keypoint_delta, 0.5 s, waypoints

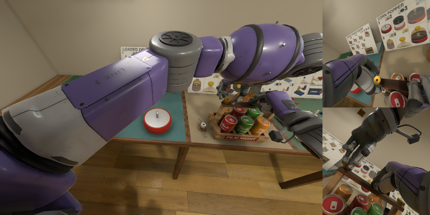R 381 294 329, 6 72 69, 5 -69 72, 0, tips 16 51 121, 25 55 126, 6 54 126, -10 42 59. L 275 281 345, 2 100 -1, 51 -2 -86, 32, tips 15 -23 124, 24 -70 126, 6 -70 125, -10 -40 66. Base. Head 29 44. Camera 483, 0 69 72, 100 0 0

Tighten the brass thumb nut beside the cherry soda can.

R500512504500504495500505496t500498501i499495499m500494498r500500500 L501502500497500519500500478t500494500i500509500m500510500r500500500 B500500500
